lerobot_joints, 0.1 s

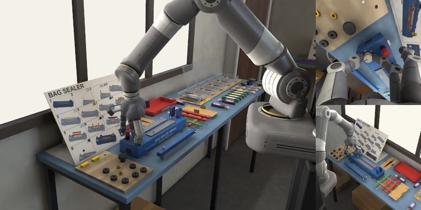R joints -26 40 -25 105 1 50 34, 578 25 68, -6 -11 -99, 62 -78 5, 21, tips 0 -24 175, 30 94 177, 0 20 177, -30 94 177. Torso joints 770. Base. Camera 195 1032 595, 27 -90 -34, -96 -29 3
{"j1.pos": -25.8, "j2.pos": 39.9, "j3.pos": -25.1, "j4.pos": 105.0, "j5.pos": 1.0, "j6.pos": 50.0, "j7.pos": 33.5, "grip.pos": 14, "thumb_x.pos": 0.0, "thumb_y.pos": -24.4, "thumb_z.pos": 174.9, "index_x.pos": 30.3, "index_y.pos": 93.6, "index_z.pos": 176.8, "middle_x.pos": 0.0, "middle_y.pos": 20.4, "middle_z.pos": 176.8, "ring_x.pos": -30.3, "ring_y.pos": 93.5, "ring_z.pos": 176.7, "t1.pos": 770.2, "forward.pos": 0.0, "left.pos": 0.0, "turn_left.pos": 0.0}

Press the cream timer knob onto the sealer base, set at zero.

{"j1.pos": -25.6, "j2.pos": 40.5, "j3.pos": -24.8, "j4.pos": 104.9, "j5.pos": 1.4, "j6.pos": 49.3, "j7.pos": 33.6, "grip.pos": 4, "thumb_x.pos": 0.0, "thumb_y.pos": -10.4, "thumb_z.pos": 169.9, "index_x.pos": 30.3, "index_y.pos": 94.6, "index_z.pos": 175.8, "middle_x.pos": 0.0, "middle_y.pos": -0.6, "middle_z.pos": 168.8, "ring_x.pos": -30.3, "ring_y.pos": 94.5, "ring_z.pos": 176.7, "t1.pos": 769.9, "forward.pos": 0.1, "left.pos": 0.0, "turn_left.pos": 0.0}
